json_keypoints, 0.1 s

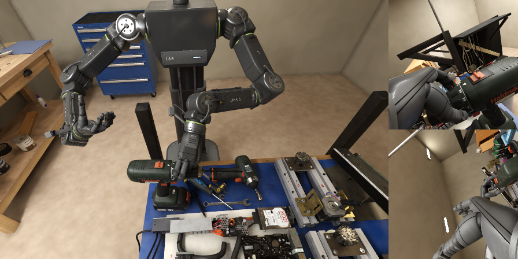R 490 -255 391, -19 37 91, 62 77 -18, 81, tips 13 -11 103, 17 89 104, 3 90 105, -11 90 102, -23 85 87. L 597 -29 230, 17 -34 -93, -98 5 -20, 48, tips 12 -8 105, 20 -68 105, 5 -69 105, -8 -35 49, -18 -35 45. Camera 906 22 699, -71 0 -71, 4 100 -4
{"right": {"points": [512.9, -299.1, 281.5, 458.7, -293.4, 399.7, 520.7, -216.3, 381.6], "thumb": [12.9, -10.8, 103.2], "index": [17.4, 88.8, 104.2], "middle": [3.2, 89.6, 105.2], "ring": [-10.8, 89.6, 102.5], "little": [-23.2, 85.3, 87.2]}, "left": {"points": [576.8, 11.3, 341.2, 564.0, -27.3, 223.3, 630.3, -30.8, 236.8], "thumb": [12.1, -8.0, 104.5], "index": [19.6, -68.0, 105.2], "middle": [5.2, -68.6, 105.1], "ring": [-8.5, -35.2, 48.8], "little": [-18.0, -34.6, 44.7]}}

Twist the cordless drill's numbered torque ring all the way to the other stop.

{"right": {"points": [513.2, -299.4, 281.4, 459.0, -293.6, 399.5, 521.0, -216.5, 381.4], "thumb": [13.1, -10.1, 103.4], "index": [17.5, 88.6, 104.2], "middle": [3.3, 89.8, 105.2], "little": [-23.5, 87.6, 86.0]}, "left": {"points": [619.1, 8.8, 343.4, 575.5, -28.2, 234.7, 627.0, -30.9, 227.5], "thumb": [14.1, -31.0, 100.5], "index": [19.6, -59.1, 104.2], "middle": [5.2, -59.6, 103.1], "ring": [-8.5, -36.2, 47.8], "little": [-17.9, -34.4, 43.2]}}
